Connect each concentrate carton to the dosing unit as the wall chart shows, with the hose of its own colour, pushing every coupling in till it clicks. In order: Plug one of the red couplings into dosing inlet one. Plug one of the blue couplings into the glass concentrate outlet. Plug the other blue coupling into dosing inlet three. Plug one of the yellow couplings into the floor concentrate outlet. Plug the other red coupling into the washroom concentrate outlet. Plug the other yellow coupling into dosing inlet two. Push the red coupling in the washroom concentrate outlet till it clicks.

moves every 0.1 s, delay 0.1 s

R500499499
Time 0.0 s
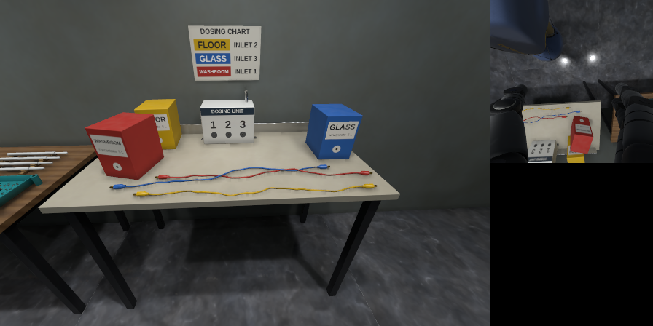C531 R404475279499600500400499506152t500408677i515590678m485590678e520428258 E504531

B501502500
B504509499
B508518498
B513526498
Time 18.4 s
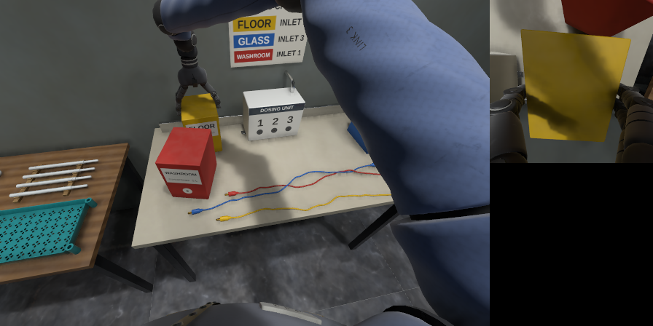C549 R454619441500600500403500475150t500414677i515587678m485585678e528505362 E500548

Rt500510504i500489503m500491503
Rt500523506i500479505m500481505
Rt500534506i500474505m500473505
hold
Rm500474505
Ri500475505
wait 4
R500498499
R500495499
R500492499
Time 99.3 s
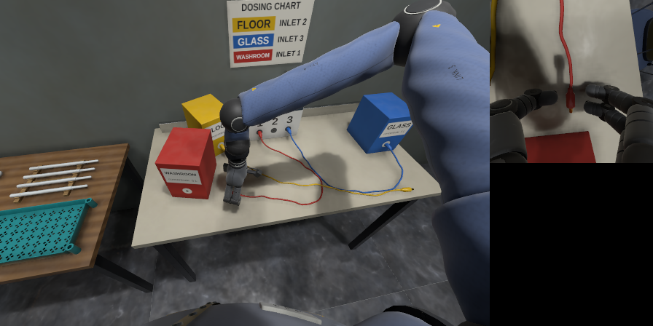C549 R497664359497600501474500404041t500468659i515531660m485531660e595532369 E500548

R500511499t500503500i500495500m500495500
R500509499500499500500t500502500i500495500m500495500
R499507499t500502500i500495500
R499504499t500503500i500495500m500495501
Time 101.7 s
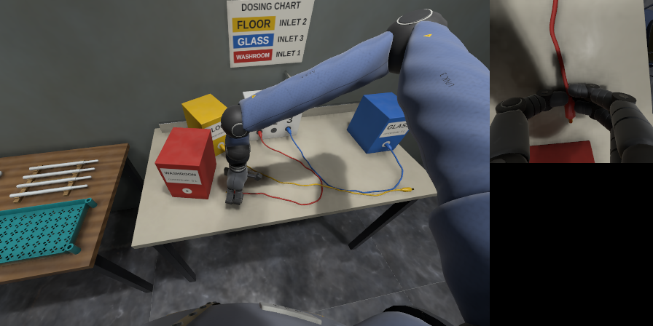C549 R497669359497600500474499403002t500484657i515504658m485515660e595535370 E500548

R488477487500511500500t500508496i500494497m500491496
R485482484500514500500t500510495i500493497m500489495
R484489482500517500500t500512493i500491495m500487494
R482493481500518500500t500514492i500490495m500486493
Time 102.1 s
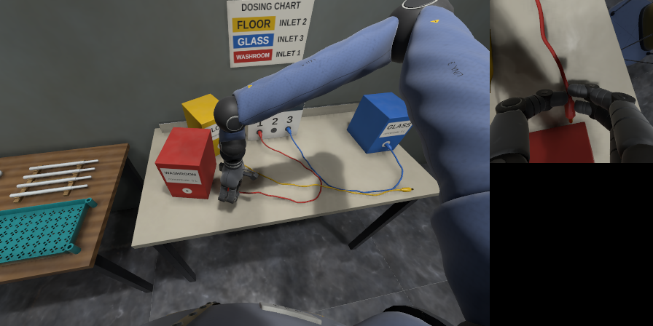C549 R492659353497600501457500410003t500484658i515503659m485515661e590530370 E500548

R481495481500518500500t500516491i500489494m500484492e480501504
R481496481500518500500t500518489i500488493m500483491
R481496482500518500500i500488493
R481496483500519500500m500483491
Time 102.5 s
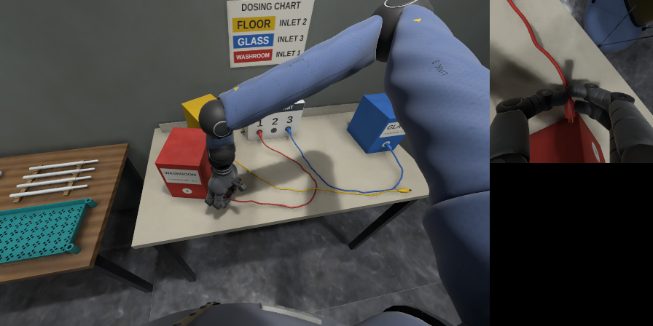C549 R485657345497600502433499425002t500484659i515502659m485514661e580530372 E500548

R480497484500519500500
R479497486501518500500
R478497487501518501500t500518489i500487493e477503502
R477497488500518501500e477501501
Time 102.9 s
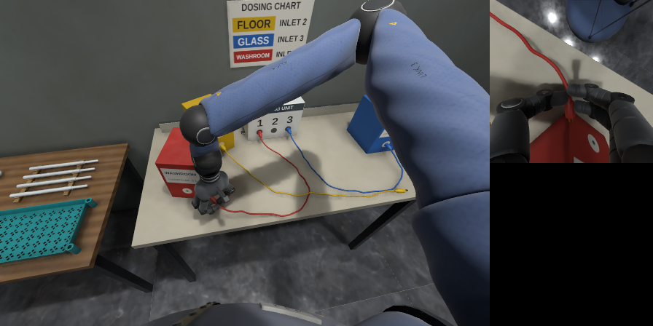C549 R477656340497600504417500444001t500484659i515502659m485514661e571532373 E500548

R477497490500518500500e471491499
R476497492501518500500e467481497
R475497493501518500500e469486497
R476498493500518500500e474498498
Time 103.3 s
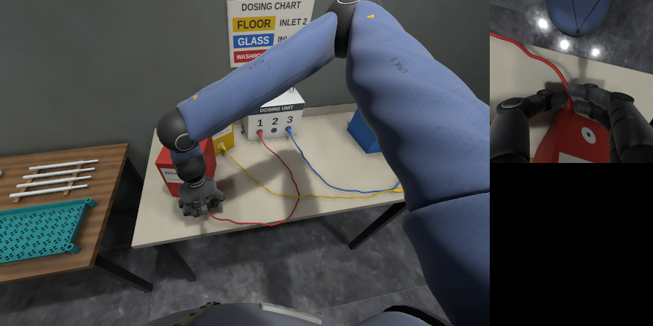C549 R467655335497600505405499470001t500484659i515502659m485514661e558527372 E500548

R476497494501518500500
R476497495501518500500
R475498496501518500500
R476500498501517501500i500488492e478500497
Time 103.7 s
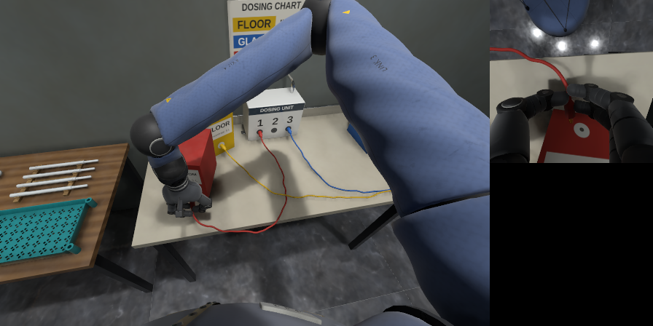C549 R456654333499600507400499501001t500484659i515502659m485514661e542527371 E500548

R479502502501516500500t500515491i500489493m500485492e476489494
R483505507501514500500t500516491e480489494
R487507511501510500500t500517489i500487492m500484491e490499498
R494509514500505501500t500516491i500489493m500485492e500507501
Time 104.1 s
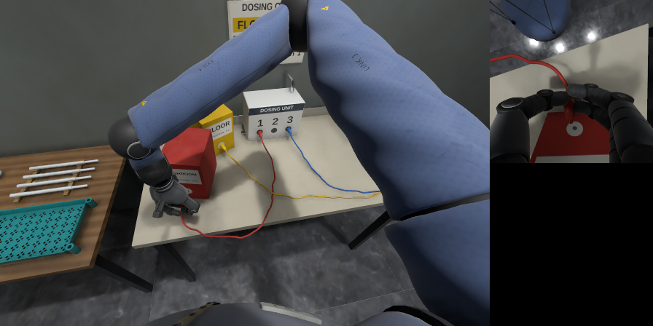C548 R448656335501600508403499523001t500484659i515502659m485513661e533524369 E500548

R498507511500502501500t500514492i500490494m500486493e506507503
R500503505t500512493i500491495m500488494
Rt500509495i500494497m500491496
hold
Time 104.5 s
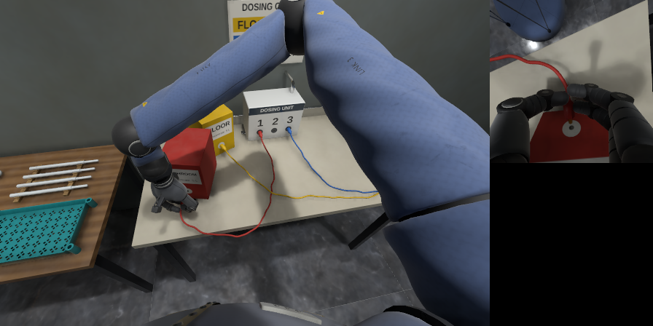C549 R446659339501600508404499527001t500484659i515502660m485513661e534526369 E500548

hold
hold
hold
hold
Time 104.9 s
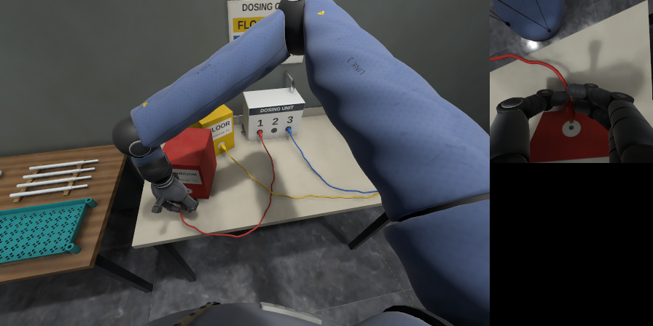C549 R447659339500600508404498526001t500484659i515502660m485513662e534526369 E500548

Rt500511494i500493496m500490494
Rt500510495i500494497m500490495
hold
Rt500511494i500493496m500489494
Rt500510495i500494497m500490495
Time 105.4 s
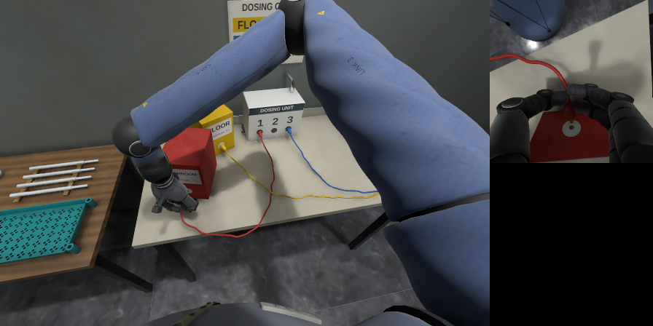C549 R447659339500600508404498526001t500484660i515502660m485513662e534526369 E500548

hold
Rt500510494
Rt500511493i500494496m500489494
Rt500510494m500490495
hold
Rt500511493m500489494
